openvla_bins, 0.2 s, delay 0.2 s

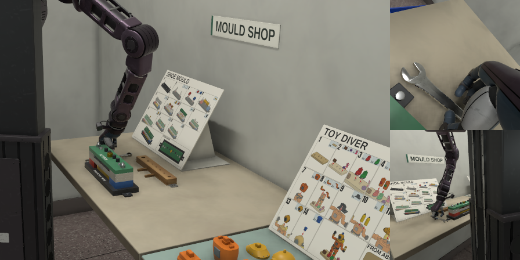R -303 96 1816, 2 98 18, -57 -14 81, 13, tips 15 21 91, 14 57 92, 5 37 62, -9 34 55, -18 32 50. Base. Camera 594, 4 -96 -27

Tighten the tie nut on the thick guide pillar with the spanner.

128 129 128 128 128 128 43 128 128 128 128 128 128 128 128 128 128 128 128 128 128 128 128 128 128
